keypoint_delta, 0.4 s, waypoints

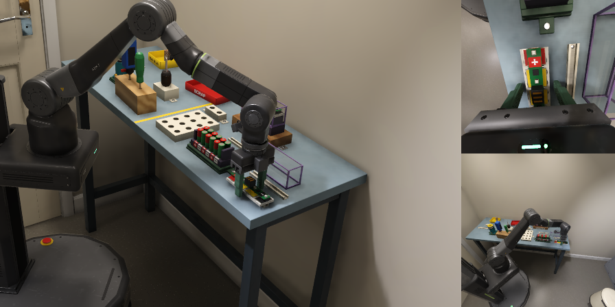R 107 831 1268, 0 100 0, 80 0 59, 64. Base. Camera 849, 3 50 87, 100 -7 0

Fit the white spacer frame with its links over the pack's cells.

R500496500521500516480500485 B500501500
